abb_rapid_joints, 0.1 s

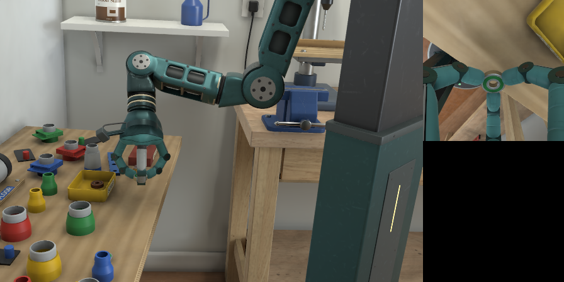R joints -40 7 94 41 -106 87, 282 262 57, 0 0 -100, 80 -61 0, 24, tips 0 -21 136, 18 10 136, -17 10 136. Torso joints 774. Base. Camera -500 880 501, 65 -69 -33, -72 -70 6
MoveAbsJ [-40.3,6.7,94.0,40.9,-106.1,87.4], vmax, fine, tool0;
g_MoveTo 24.1;
Set_thumb [0.0,-21.4,135.7];
Set_index [17.7,10.2,136.0];
Set_middle [-16.7,9.6,135.9];
Set_torso [774.2];
Set_base [0.0,0.0,0.0];

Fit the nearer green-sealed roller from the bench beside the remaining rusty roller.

MoveAbsJ [-38.7,7.2,102.7,43.0,-112.3,93.6], vmax, fine, tool0;
g_MoveTo 9.1;
Set_thumb [0.0,-18.2,134.0];
Set_index [11.4,6.6,132.8];
Set_middle [-11.6,6.7,133.0];
Set_base [0.3,0.0,0.0];
